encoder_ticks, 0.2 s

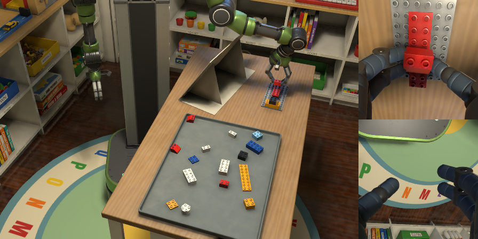R joints -11 -29 30 0 -18 0, -78 -252 627, 38 8 -92, 90 19 39, 45, tips 0 -32 145, 12 30 147, -12 30 147. L joints 80 12 67 -10 -112 -18, 137 618 859, 5 9 -99, -45 -89 -11, 25, tips 0 21 144, 12 -21 146, -12 -21 146. Torso joints 803. Base. Camera 1704 70 1989, -76 5 -65, 5 100 1
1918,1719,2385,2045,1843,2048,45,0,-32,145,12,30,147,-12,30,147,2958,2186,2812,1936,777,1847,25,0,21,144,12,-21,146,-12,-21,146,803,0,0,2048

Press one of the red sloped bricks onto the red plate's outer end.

1918,1719,2384,2046,1843,2047,45,0,-32,145,12,31,147,-12,31,147,3022,2264,2676,1906,800,1819,10,0,-5,132,12,1,138,-12,2,137,803,0,0,2048
